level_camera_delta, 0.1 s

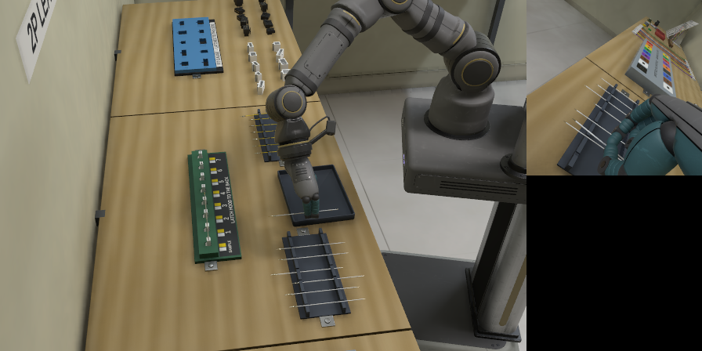R 95 777 843, 19 98 1, 6 0 -100, 0, tips 14 33 90, 16 41 91, 5 37 57. Base. Camera 1647, 0 63 78, 100 0 0

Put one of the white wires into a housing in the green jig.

R475483506499527473500t500503498i501496498m500500500 B500500500
